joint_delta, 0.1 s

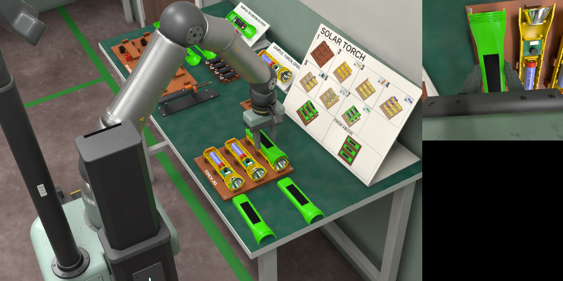R joints 91 35 12 111 -12 35 -72, 112 -474 59, 0 0 -100, -2 100 0, 40. Torso joints 493. Camera -1019 140 1206, 70 -28 -66, -44 -90 -9

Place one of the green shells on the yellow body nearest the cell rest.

R500507497501497491500492
